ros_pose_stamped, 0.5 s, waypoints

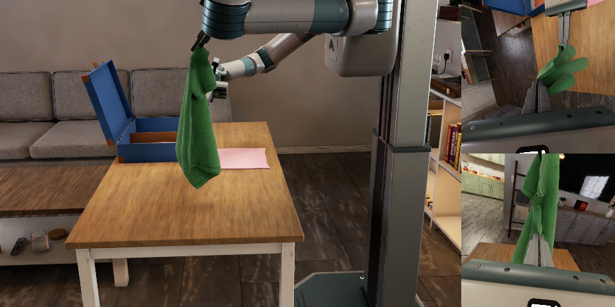R 551 -19 315, 19 95 -23, 98 -17 10, 3. L 552 78 518, 58 -8 -81, -81 0 -59, 3. Base. Camera 473 1636 701, -1 -95 -32, -100 2 -2
right_pose: {position: {x: 0.5507, y: -0.0192, z: 0.3154}, orientation: {x: -0.581, y: -0.527, z: -0.498, w: 0.369}}
right_gripper: {position: 0.0026}
left_pose: {position: {x: 0.5523, y: 0.0782, z: 0.5178}, orientation: {x: -0.664, y: 0.680, z: -0.247, w: 0.189}}
left_gripper: {position: 0.0026}
base: {forward: 0.0000, left: 0.0000, turn_left: 0.000}

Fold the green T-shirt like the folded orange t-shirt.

right_pose: {position: {x: 0.5689, y: -0.0620, z: 0.3503}, orientation: {x: -0.627, y: -0.598, z: -0.456, w: 0.202}}
right_gripper: {position: 0.0000}
left_pose: {position: {x: 0.5685, y: 0.1157, z: 0.5084}, orientation: {x: -0.660, y: 0.678, z: -0.258, w: 0.195}}
left_gripper: {position: 0.0000}
base: {forward: -0.0001, left: -0.0001, turn_left: 0.000}
